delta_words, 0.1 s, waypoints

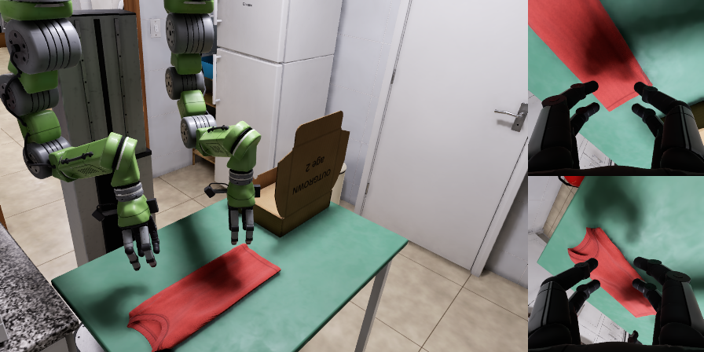R -231 629 720, 23 95 -21, -13 25 96, 50, tips 18 -33 147, 18 33 147, -18 33 147, -18 -33 147. L -17 628 832, 3 99 -10, -15 10 98, 50, tips 19 33 147, 18 -33 147, -18 -33 147, -18 33 147. Base. Camera 747, 4 48 88, 100 -7 0

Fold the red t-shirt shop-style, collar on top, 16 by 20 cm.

R right 26 down 3 away 19 tipaway 5 cw 19 tipright 4 open 1t500499500i500500500m500500500r500500500 L near 48 tipaway 6 cw 20 tipleft 3 close 1t500501500i500501500m500500500r500500500 B500500500
